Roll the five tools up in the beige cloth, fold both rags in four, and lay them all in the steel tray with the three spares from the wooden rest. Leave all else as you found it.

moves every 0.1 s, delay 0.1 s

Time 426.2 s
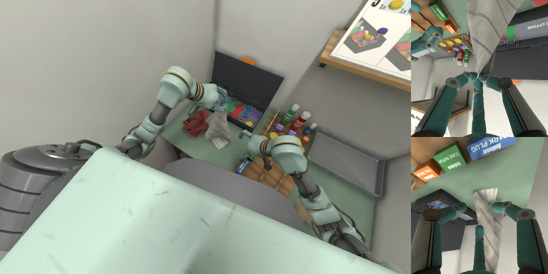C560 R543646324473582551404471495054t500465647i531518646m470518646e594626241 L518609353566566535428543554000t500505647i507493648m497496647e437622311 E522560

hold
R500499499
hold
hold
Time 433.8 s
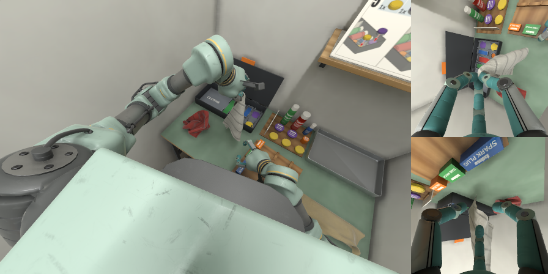C560 R544647316484571569408465515054t500465647i531518646m470518646e586634220 L531593352547577544513543411000t500505647i506493648m497496647e451593337 E522560

hold
hold
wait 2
R502497502500498503500t500502500i498499500m502499500 L499499498504505503500
R505496505499497506500t500509498i490494497m510494497 L498499498507511506500
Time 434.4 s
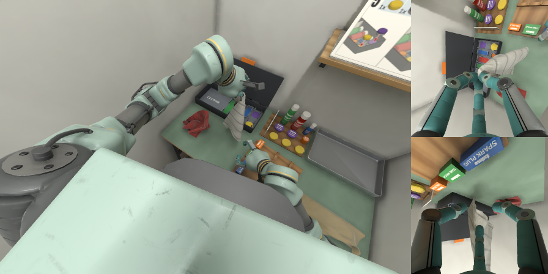C560 R544647316484571569408465515054t500465647i531518646m470518646e586634220 L531593352547577544513543411000t500505647i506493648m497496647e451593337 E522560

R508495508499496509500t500503499i497498499m503498499 L498499498510516509500
R510495508499495509500t500510497i488493496m512493496 L498499499510519510500e502505497
R510494508499495510500t500497501i503502502m496502502 L498499498511519510500
R509494508499495509500i504502502 L498499498511519510500
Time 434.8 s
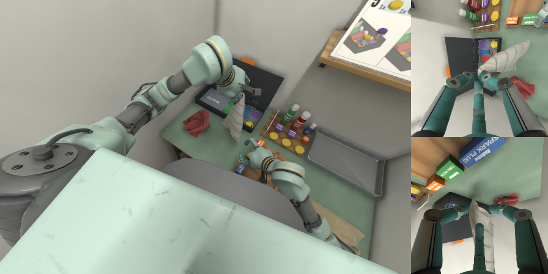C560 R546646318476570567410458512041t500471645i525514645m476514645e592631221 L530593352547577544496551414000t500505647i506493648m497496647e451594337 E522560

R509494508499496510500t500494502 L498498498511519510500
R509494509500496509500 L498498498511519510500
R508494508499495510500 L498498498511519510500e502505497
R508494509500495510500 L498499498511519510500
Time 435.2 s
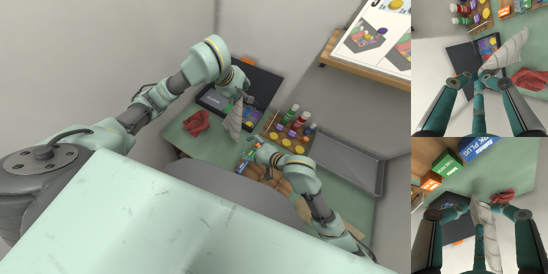C560 R555643321466568565415448509048t500467647i528516646m472516647e604625222 L536592351548577542471559425000t500505647i507493648m497496647e457593338 E522560

R509494509499495510500 L498499498511519510500e499501499
R509494509499496509500 L498499498511519510500e494495503
R509494509499496509500 L498499498511519509500
R508494508499495509500 L497499498511519509500
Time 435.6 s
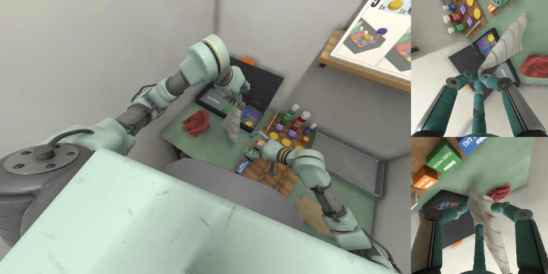C560 R558641324455564563421439505049t500467647i528516646m472516647e610621224 L536592351549577541449563441000t500505647i507494648m497496647e457593338 E522560

R508494508499495510500 L497499498511519509500
R508494508500496509500 L497498498511519510500i473518477
R506495506500497507500 L498498498511519510500
R503497503 L498498499511519509500e502505497
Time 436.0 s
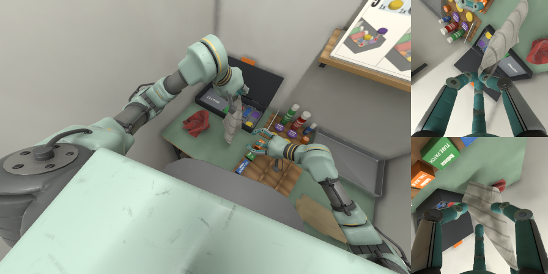C560 R561640327446559559427431502049t500467647i528516646m472516647e614618226 L535592351549577540432563462000t500505647i507494648m497496647e455592338 E522560

L498499499511519509500
L497499498511519509500
L497499498511519509500
L497499498511519509500e503506496
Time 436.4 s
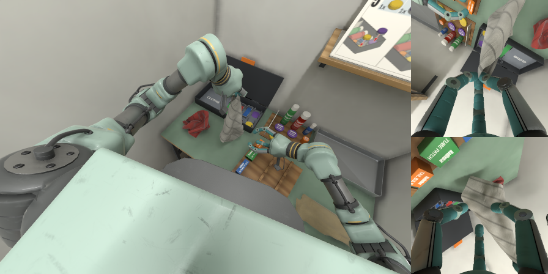C560 R561639328443557559430429501049t500467647i528516646m472516647e615617226 L535592351550577539419557490000t500505647i507495647m497496647e455593338 E522560

L498499498511519509500m526518477
L498499498511519509500
L498499498511519509500
L498499498511520509500t500484490i480510486m519514485
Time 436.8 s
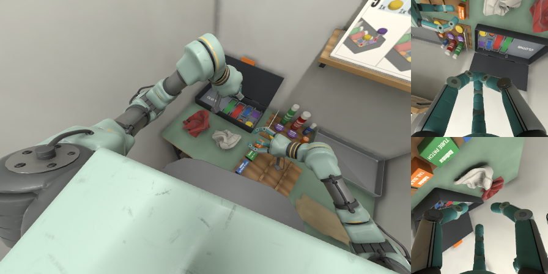C560 R561639328443557559430429501049t500467647i528516646m472516647e615617226 L535592351550578538414550512000t500505647i507497647m497495647e455595337 E522560

L497499499512520509500
L497499499512519509500i480511486
L497499498512519508500t500486492i483509489m515512488e496500500
L498499498511519508500t500492495i490505494m509508494
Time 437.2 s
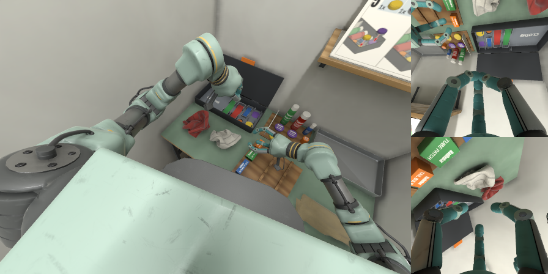C560 R561639328443557559430429501049t500467647i528516646m472516647e615617226 L534592350551578537415538537000t500505647i507497647m497495647e455595337 E522560

L498498498511519508500t500497498i496501498m503504498
L498498498511519509500i496502497m503503497
L498498498511519509500t500496497m504504497
L498499499512520508500
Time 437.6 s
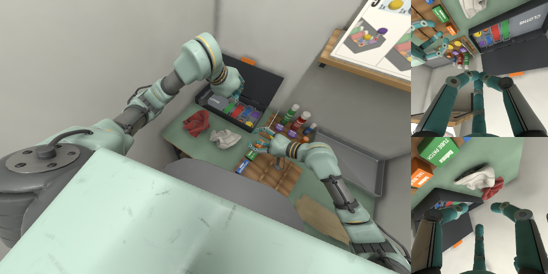C560 R561639328443557559430429501049t500467647i528516646m472516647e615617226 L534592350551578536422524558000t500507648i508497647m496495648e454594337 E522560

L497499499512520508500m505504497e503508495
L497499498512519508500
L498499498512519508500
L498499498511519508500
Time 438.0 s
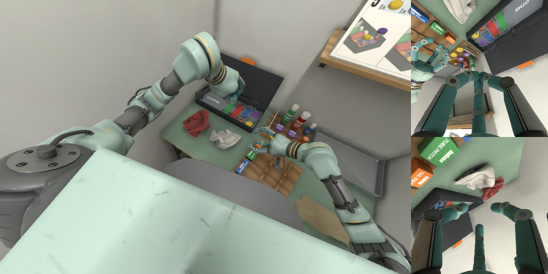C560 R561639328443557559430429501049t500467647i528516646m472516647e615617226 L533592350552578535436508577000t500507647i508497647m496495647e454596336 E522560

L498499498511519508500m504503497
L498499498511519508500
L497499499512520508500e498499500
L497499498512520508500
